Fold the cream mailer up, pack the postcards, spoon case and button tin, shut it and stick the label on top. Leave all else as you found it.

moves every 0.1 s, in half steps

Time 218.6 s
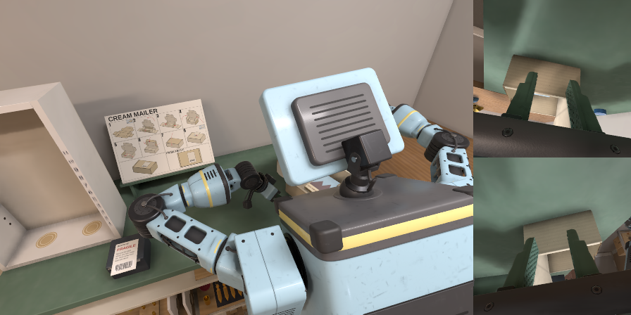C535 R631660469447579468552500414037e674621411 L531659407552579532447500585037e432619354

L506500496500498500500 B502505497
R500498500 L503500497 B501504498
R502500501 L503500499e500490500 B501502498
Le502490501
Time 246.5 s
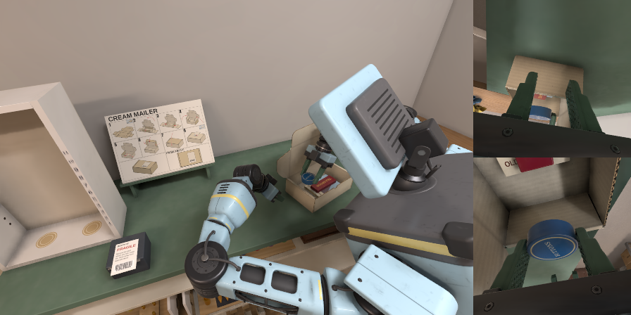C535 R564659426459587475552500415056e661615459 L531659406553578532448500586036e477624316

R501534501
R501558501
R500576503
R500576503e499530501
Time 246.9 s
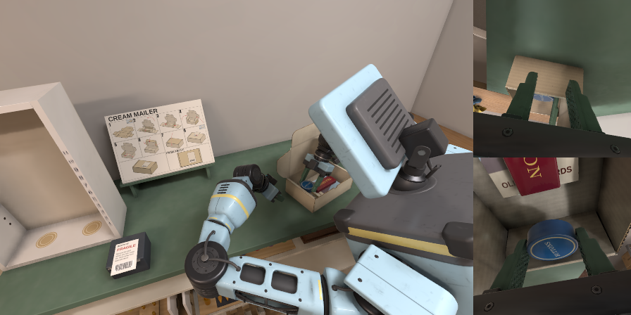C535 R564670426459588474553500415056e661621460 L531659406553578532448500586036e477624316

R501568501e497524500
R500558500
R500546500
R501528499
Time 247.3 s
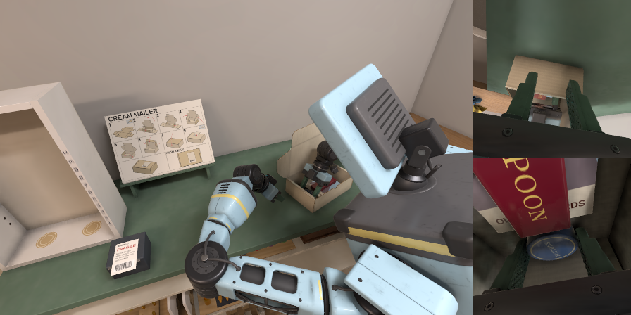C535 R564683426459588474552500415056e660626460 L531659406553578532448500586036e477624316

R500508500
hold
hold
R500502500500498500515
hold
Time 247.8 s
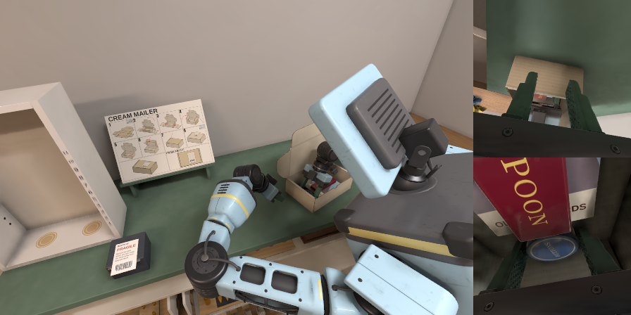C535 R564684426459587474553500415069e660627460 L531659406553578532448500586036e477624316

R500502500500500500500
hold
hold
hold
R500496500 L500496500e500510500
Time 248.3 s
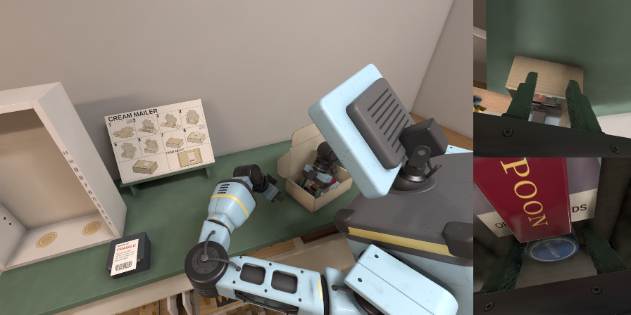C535 R564684426459587474553500415071e660627460 L531659406553578532448500586036e477624316

R499484501e503512497 L500484500e503522503
R499468501e506516495 L501470501e505522506
R500458500501500501500e505508493 L501456501501500501500e509512508
R500450500e503500492 L500450500e511504509
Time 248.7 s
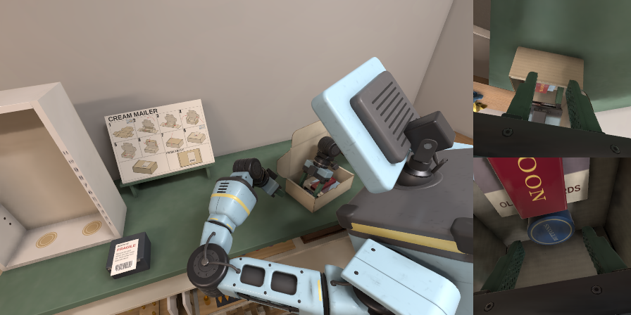C535 R564678427458587475553501415071e661629459 L531653406553578532448500586036e478627317

R499452499e500490492 L500452500e511492506
R497458500e500482492 L500458500e511484503
R499456501e500478492 L499456501e511478503
R500458500e502476490 L499458501501500501500e513478502
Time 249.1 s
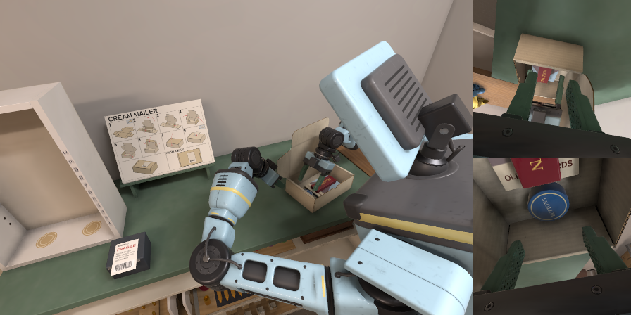C535 R564666427458587475553501415071e661625457 L531641406553579533448499586036e481624318

R500460500e502474490 L503460500e514476501
R499456501501500501500e502472487 L501456499e514472501
R500456500e502474487 L500456500e516472499
R500460497e501474486 L500460500e517472501
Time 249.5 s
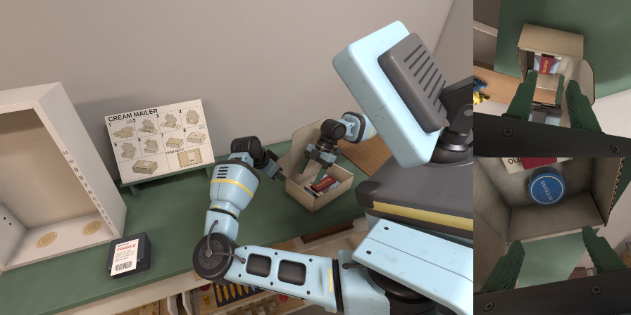C535 R564656427458587476553502415071e662620455 L531632406552579533449498586036e484618318

R500462500e501474483 L500462500e518474500
R500468500e501478480 L500468500e523478498
R501478499499500499500e501482477 L501478501499500499500e527482497
R501494499497500497500e500498479 L500496500e524496500
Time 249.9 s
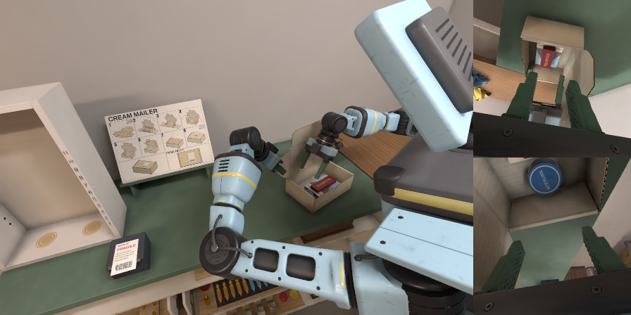C535 R564650427458587475553501415071e662615451 L531625406553578532449499586036e488613318

R501506499e499512487 L499506501e514510501
L500508500499500499500
hold
hold
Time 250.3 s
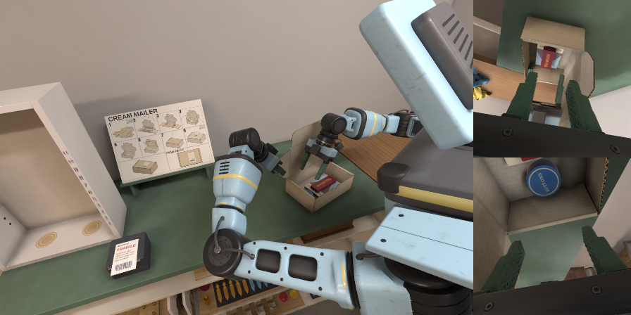C535 R564652426459588474553500415071e662616449 L531627406554578532449500586036e490615318

hold
R497498500
L496498498500498500500 B500500498
R493498498500498500500 L495500497 B500501495
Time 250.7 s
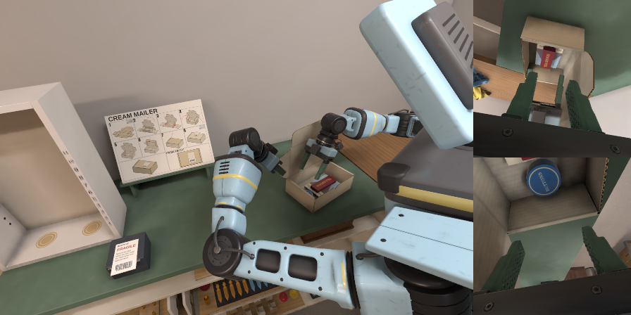C535 R564651427459588475553500415071e662616449 L531627406553578532448500586036e490615318

R492498497 L495500494500496500500 B499502493
R489498497500496500500 L492498491 B499502491
R486498497500496500500 L488498490500496500500 B499502488
R483500497500494500500 L488498490500494500500 B499503486
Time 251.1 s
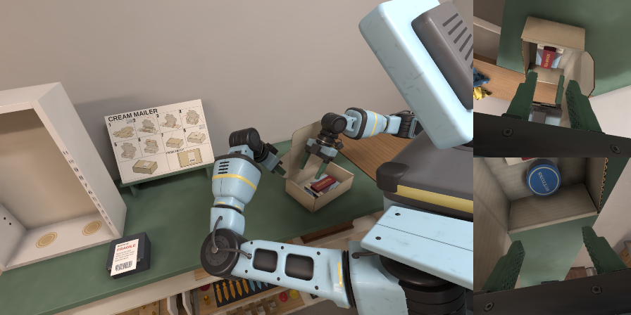C535 R564651427459588475553500415071e662616447 L531627406553578532448500586036e489615319

R482500495500494500500 L486500488500494500500 B499503484
R479498493500494500500 L483498486500494500500 B499504483
R477498491500492500500 L483498486500492500500 B498504481
R476500493500492500500 L481498485500492500500 B498504480
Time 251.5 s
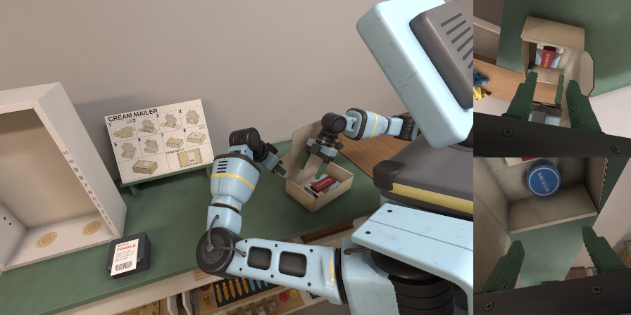C535 R564651426459588474553500415071e662617443 L532627406553578532448500586036e486615320

R474500492500492500500 L481500482500492500500 B498504478
R474500493500492500500 L480500484500492500500 B498505477
R473500492501492501500 L479500484500492500500 B498505477
R471498491502490501500 L477498480500490500500 B498505477
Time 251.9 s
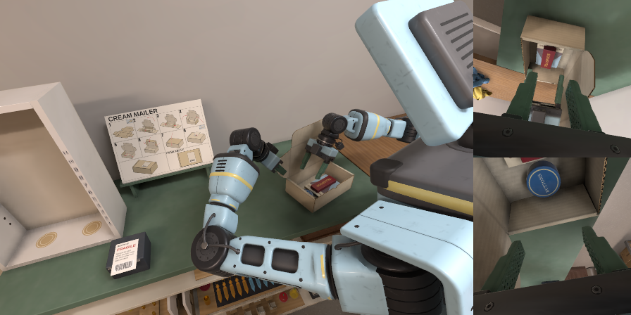C535 R565651427459588475552500415071e663617438 L532627407554578532449500586036e483615321

R471498491500490500500 L478500479500490500500 B498505476
R472500493500492500500 L479500481500492500500 B498505476
R473500492500492500500 L479500484500492500500 B498504477
R473500492500492500500 L480498483500492500500 B499504477
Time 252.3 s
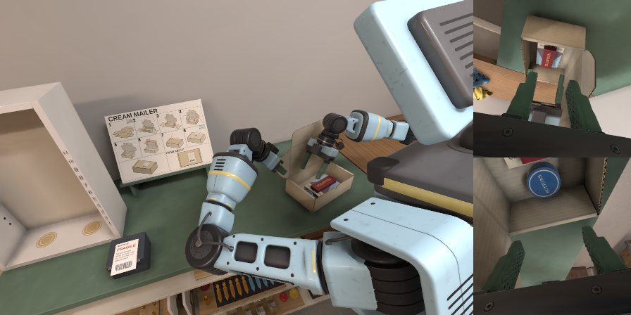C535 R565651427459588475552500415071e663617432 L532627407554578532449500586036e480615322

R473498493500492500500 L480500483500492500500 B499504478
R475500495500492500500 L481500485500492500500 B498505479
R476500493500492500500 L481500485500492500500 B498504480
R479500491500494500500 L484498485500492500500 B498504481
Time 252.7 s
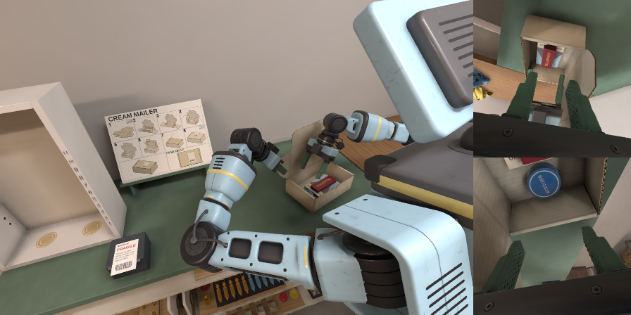C535 R566651427459588475552500414071e663617428 L533627407554578531449500586036e477615324

R482500496500494500500 L487500487500494500500 B499503483
R483500497500494500500 L487500490500496500500 B499503485
R486500496 L487500490500496500500 B499503488
R489500496500496500500 L491500492500496500500 B499502490
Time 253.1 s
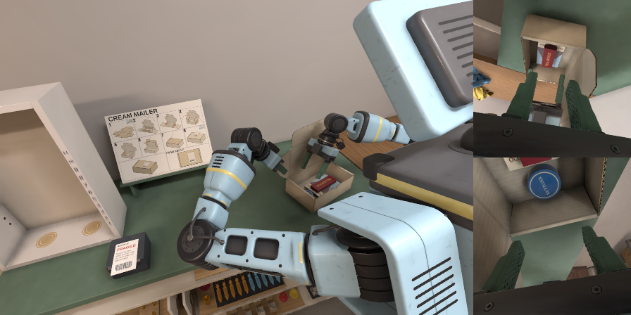C535 R566651427459588475551499414071e662617424 L533627407554578531450500586036e475614325

R490498497 L492500493500496500500 B499502492
R494498499502498501500 L495500497 B499501494
R496500500 B500501496
hold
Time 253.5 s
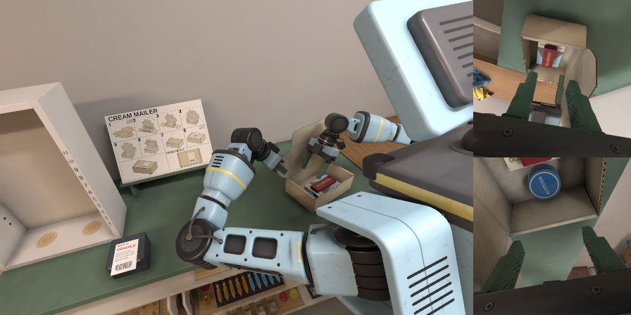C535 R566651427458588476551500414071e663617423 L533627408554578531450500587036e474614326

hold
hold
L501498498
hold
hold
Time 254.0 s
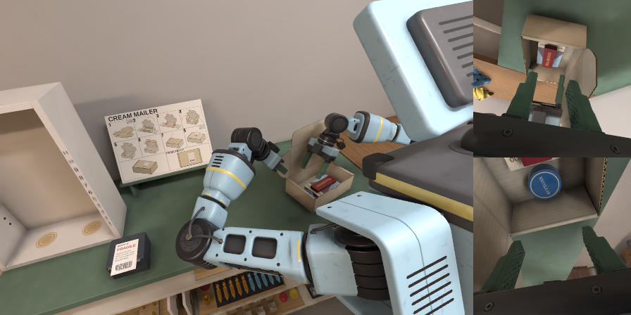C535 R566651427458588476551500414071e662617423 L533627408554578531450500587036e474614326

R517494511497502501500 L500500500500500500536
R538488527496502503500
R561482542494504503500 L503506504497494496500
R578476553491506504500 L503512506495488493500
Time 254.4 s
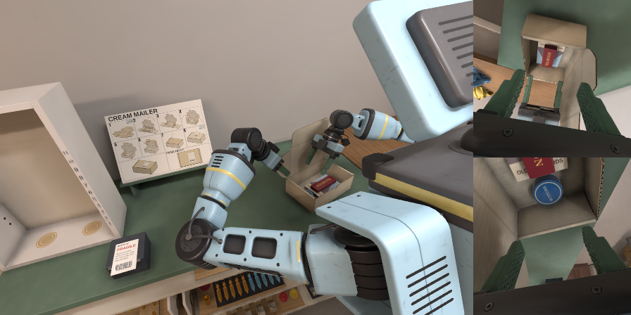C535 R574649432457586474549499413071e669616423 L533627408554578531449501586072e474615326

R584474559490506506500 L504516509493486492500
R584474559490506506500 L504514509496486491500
R584474559490506506500 L501512510498488492500
R585472562491506504500e552480496 L496510512500488491500
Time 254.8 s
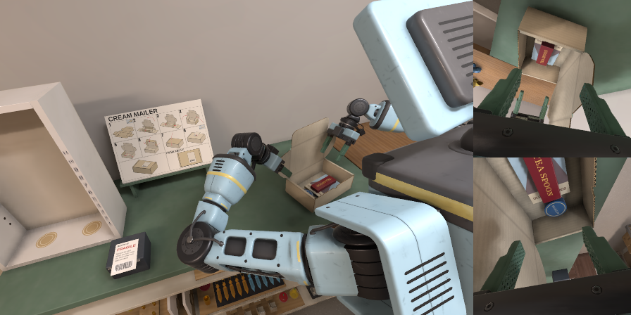C535 R590644443452583471546495411071e683615422 L534630410556576534441507581072e474617325

R584474559491506504500e545478497 L494510515502488492500
R586474560490506506500e540482494 L493508517504488493500
R584474559490506506500e530484496 L492504519507490495500
R581474560490506506500e522482498 L490504519510490494500
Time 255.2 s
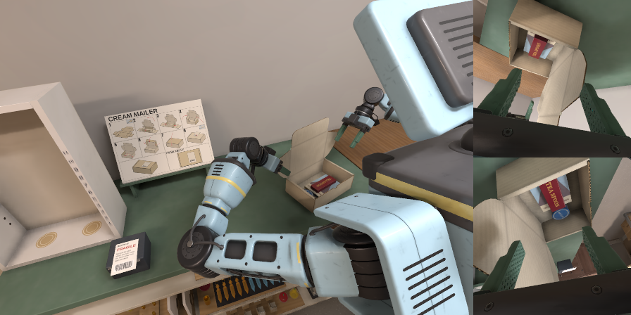C535 R611637458447578467542490410071e691611421 L532632413557571541435509575072e474618323

R566478558493508510500 L489504521510492494500
R547480557495510513500 L486502522512492495500
R524486556499510518500 L485498524516492495500
R502490556503512524500 L484498525516492495500
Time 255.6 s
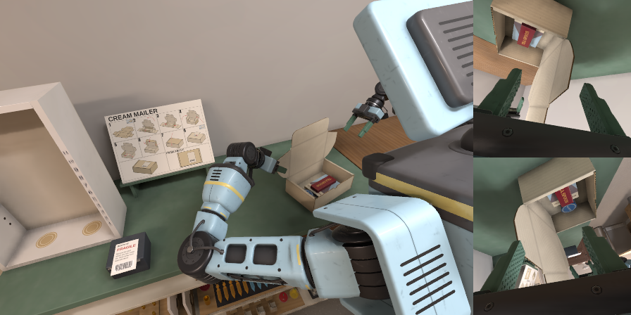C535 R622633470437570468537491407071e692609421 L530632418557565551430505571072e474621321

R482496554504514530500 L484500525516492495500
R472498551504514530500 L485500524516494495500
R482500533503510520500 L490500515511496497500
R493498512 L495498504
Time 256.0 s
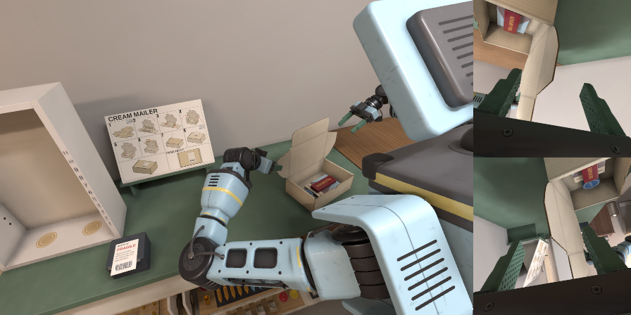C535 R618632480422558476530500405071e688611422 L526632423556557560427500568072e475623319

hold
hold
hold
hold
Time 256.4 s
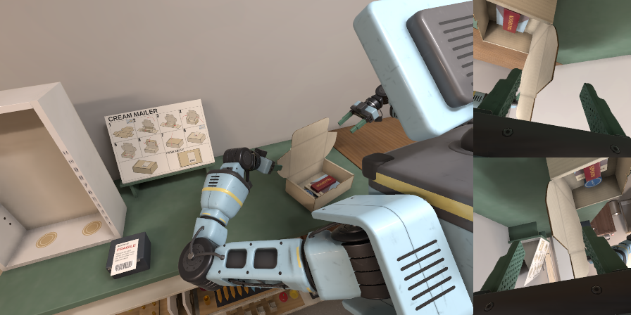C535 R618632480422557476529500404071e688611422 L526632423556557560427500568072e475623319

R477518492 L517516518
R456534485500500500485 L533532536500500500484
R443542483 L540542544
R447536485500500500469e485518499 L537538541500500500462
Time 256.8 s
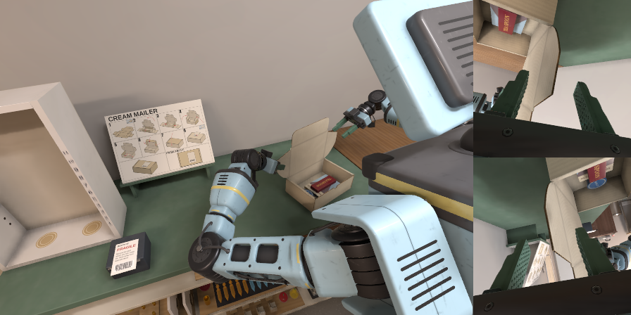C535 R609639477422557476529500404049e685615421 L533638430556557560427500569049e479627325

R461528484e493512496 L531528526
R480516482500502500460 L524518511500498500460
R496506482502510501468 L517506498502490501468
R505506478500520500500 L518506487499480502500
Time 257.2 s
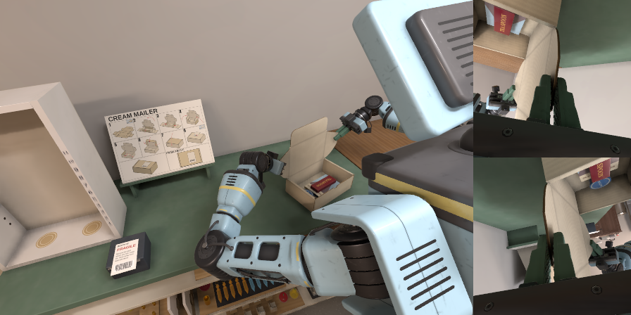C535 R605642473421557480525500403003e687618420 L538642432554557562424500565003e481630328

R507504474500528500500 L521502482499470502500
R507504474498536499500 L522502485499464502500
R504504475498538499500 L522500489500462500500
R501504478498538499500 L520500493500462500500
